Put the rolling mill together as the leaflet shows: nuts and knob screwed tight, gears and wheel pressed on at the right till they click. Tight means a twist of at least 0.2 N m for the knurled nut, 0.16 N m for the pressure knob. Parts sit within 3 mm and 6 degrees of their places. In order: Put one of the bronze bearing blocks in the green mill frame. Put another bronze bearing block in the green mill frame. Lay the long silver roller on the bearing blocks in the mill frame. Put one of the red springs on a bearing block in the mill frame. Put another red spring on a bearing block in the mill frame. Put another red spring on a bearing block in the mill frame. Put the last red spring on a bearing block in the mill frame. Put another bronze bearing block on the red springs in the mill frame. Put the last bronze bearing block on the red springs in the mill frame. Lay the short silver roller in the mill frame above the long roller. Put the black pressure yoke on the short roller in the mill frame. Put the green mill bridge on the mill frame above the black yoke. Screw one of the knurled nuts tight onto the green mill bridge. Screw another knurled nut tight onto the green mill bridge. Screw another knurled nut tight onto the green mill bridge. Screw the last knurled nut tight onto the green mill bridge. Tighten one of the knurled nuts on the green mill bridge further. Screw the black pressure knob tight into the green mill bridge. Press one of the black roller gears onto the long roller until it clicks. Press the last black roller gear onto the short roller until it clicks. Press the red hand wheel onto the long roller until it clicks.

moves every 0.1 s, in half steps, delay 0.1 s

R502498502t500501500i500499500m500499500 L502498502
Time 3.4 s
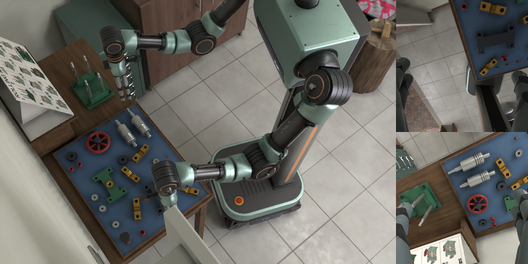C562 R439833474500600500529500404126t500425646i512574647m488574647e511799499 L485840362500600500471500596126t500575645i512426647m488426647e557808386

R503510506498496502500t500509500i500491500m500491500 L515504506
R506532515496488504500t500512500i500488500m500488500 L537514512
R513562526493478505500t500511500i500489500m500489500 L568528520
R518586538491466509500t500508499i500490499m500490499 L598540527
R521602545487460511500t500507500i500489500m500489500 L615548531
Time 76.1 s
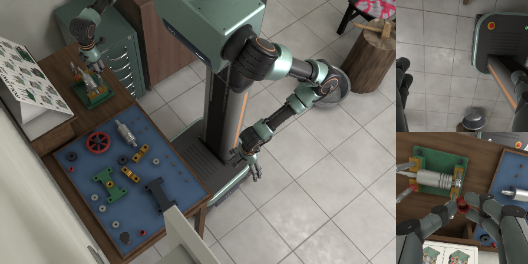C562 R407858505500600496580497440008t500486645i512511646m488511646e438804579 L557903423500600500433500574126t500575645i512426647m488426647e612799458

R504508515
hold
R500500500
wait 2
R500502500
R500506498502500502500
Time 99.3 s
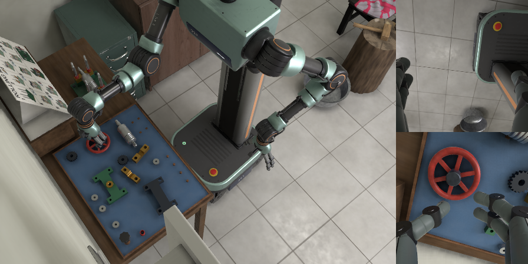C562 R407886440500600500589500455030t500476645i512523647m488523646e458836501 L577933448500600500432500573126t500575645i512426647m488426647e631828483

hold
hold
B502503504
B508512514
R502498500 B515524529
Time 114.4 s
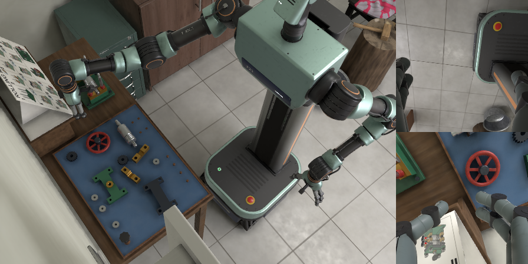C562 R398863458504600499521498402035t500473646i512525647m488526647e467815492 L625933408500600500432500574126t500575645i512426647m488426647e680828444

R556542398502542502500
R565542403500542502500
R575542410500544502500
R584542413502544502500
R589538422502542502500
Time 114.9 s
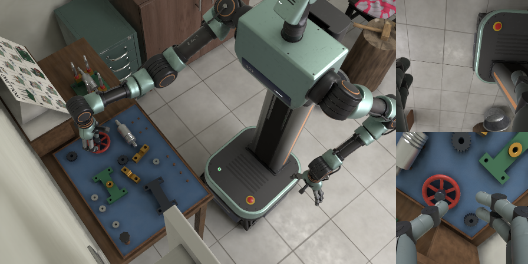C562 R414875431502600499481500402035t500473646i512525647m488526647e477822477 L625933408500600500432500574126t500575645i512426647m488426647e680828444

R599540427500540502500
R600540439500538502500
R605542445500538500500
R591542458500532500500
R567540475500520500500
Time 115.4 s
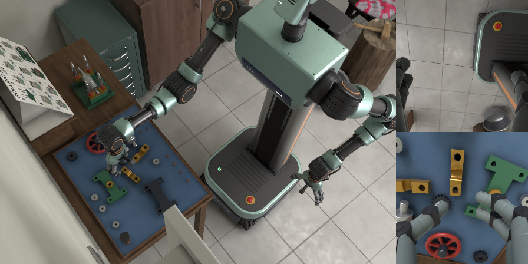C562 R442887411501600500444500417035t500473646i512525647m488526647e498835467 L625933408500600500432500574126t500575645i512426647m488426647e680828444

R538528488500510500500
R516514498
hold
hold
hold
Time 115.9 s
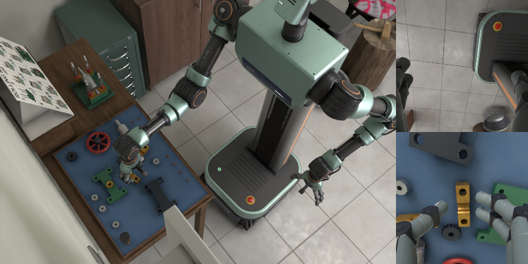C562 R449892408500600500438500421035t500473646i512525647m488526647e502837467 L625933408500600500432500574126t500575645i512426647m488426647e680828444

hold
hold
R500498504
hold
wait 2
R498516500500502500500
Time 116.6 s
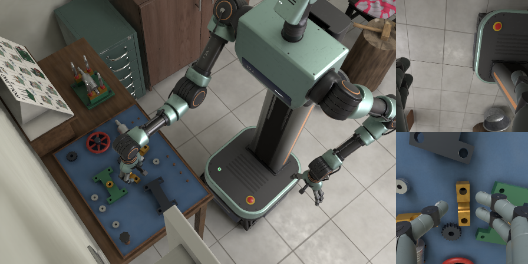C562 R448892409501600500438500421035t500473646i512525647m488526647e502837467 L625933408500600500432500574126t500575645i512426647m488426647e680828444

R498534500
R498542500498502502500
R500542500
R502534502
R502524502500500500500
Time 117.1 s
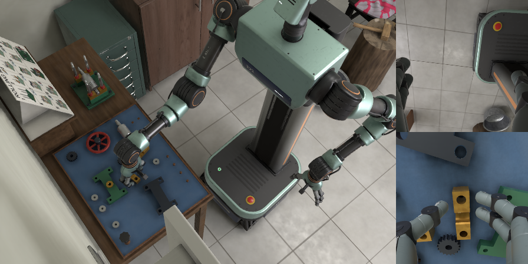C562 R448902408500600500437500422035t500473646i512525647m488526647e502837467 L625933408500600500432500574126t500575645i512426647m488426647e680828444

R500510502
hold
hold
Rt500505500i500496500m500495500
Rt500513500i500488500m500487500
Rt500512500i500488500
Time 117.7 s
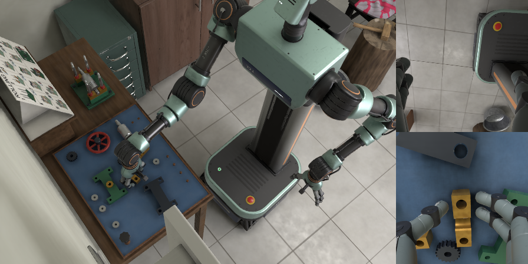C562 R448904408500600500437500422034t500474646i512525647m488525647e501837467 L625933408500600500432500574126t500575645i512426647m488426647e680828444

Rt500507498i500495499m500494498
Rt500513494i500491496m500490495
Rt500518491i500488494m500486493
Rt500512495i500492497m500490496
Rt500514494i500491497m500488496
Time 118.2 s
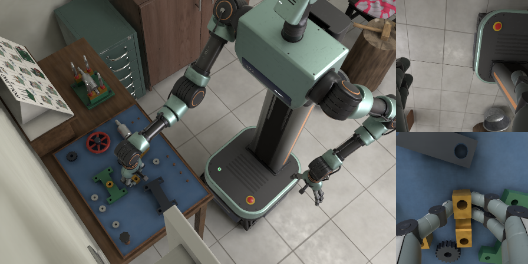C562 R448904408500600500437500422016t500483645i512516646m488517646e501837467 L625933408500600500432500574126t500575645i512426647m488426647e680828444

Rt500515493i500490496m500487495
Rt500517493i500488496m500486495
hold
R500494502
R500482502t500516493
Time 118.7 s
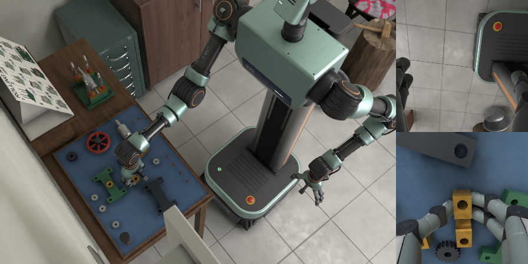C562 R448904408500600500437500422016t500484645i512517646m488517646e501837467 L625933408500600500432500574126t500575645i512426647m488426647e680828444

R498466504
R490440515500494500500
R477418530500488500500
R458412552500482502500t500518492i500486495m500484494
R444422570500476502500t500520491i500484494m500482493
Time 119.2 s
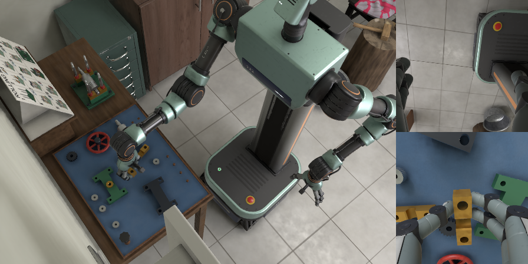C562 R444891412500600499442499419016t500484645i512517646m488517646e500838469 L625933408500600500432500574126t500575645i512426647m488426647e680828444

R434432585500472500500t500522489i500483493m500480492
R433440591500470500500
R435448595500468502500m500481492
R439454596500466502500
R440456602500466502500
